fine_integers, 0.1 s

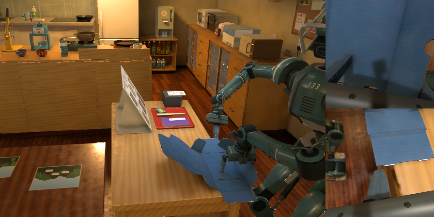R 377 -268 78, 16 59 -79, 98 2 21, 0. L 392 50 94, 3 -22 -98, -100 1 -4, 110. Base. Camera 882 1077 847, -14 -91 -40, -99 15 3
37721,-26758,7844,-18456,-20059,-8198,0,39157,4999,9432,21020,-21405,2699,11000,0,0,0

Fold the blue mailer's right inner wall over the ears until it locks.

38303,-25051,5562,-18491,-20073,-8199,15,38977,5184,8590,20919,-21223,2253,11000,1,1,0
